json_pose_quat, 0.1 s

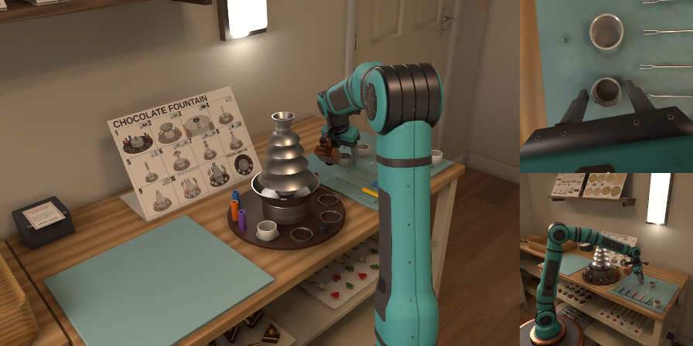R 510 -566 40, 0 -34 -94, -100 0 0, 67. Camera -136 676 729, 56 -69 -47, -79 -61 -5
{"arm": {"position": [0.510, -0.566, 0.040], "rotation": [0.124, 0.698, -0.695, 0.122], "gripper": 0.067}}

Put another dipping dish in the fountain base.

{"arm": {"position": [0.510, -0.565, 0.037]}}
